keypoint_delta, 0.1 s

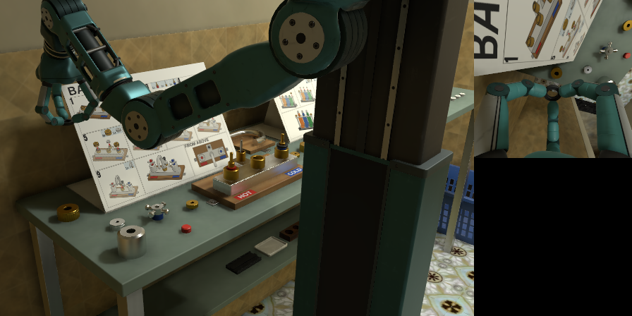R -359 321 969, -1 100 0, 56 1 -83, 23, tips 0 -21 136, 17 10 136, -17 10 136. Base. Camera 526, 0 38 92, 100 -1 0

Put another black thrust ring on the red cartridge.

R554513512513501488492500509t500502498i496498497m504498497 B500500500
